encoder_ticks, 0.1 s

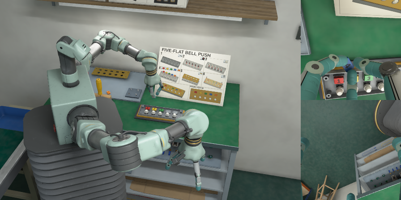R joints -17 118 19 109 -94 98 86, 383 -437 276, 0 0 -100, 0 100 0, 142, tips 0 -82 147, 71 41 147, -71 41 147. L joints 90 58 -101 108 -127 89 26, 493 320 80, 14 1 -99, 99 0 14, 15, tips 0 13 145, 15 -6 147, -16 -7 147. Torso joints 352. Base. Camera -16 -1226 1254, 24 76 -60, 95 -30 0
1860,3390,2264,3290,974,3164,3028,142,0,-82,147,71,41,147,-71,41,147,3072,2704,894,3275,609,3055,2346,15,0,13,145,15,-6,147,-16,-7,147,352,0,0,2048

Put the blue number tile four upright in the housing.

1861,3390,2263,3291,974,3164,3028,142,0,-82,147,71,41,147,-71,41,147,3056,2573,915,3242,523,3151,2661,1,0,13,146,10,-6,145,-11,-6,145,352,0,0,2048
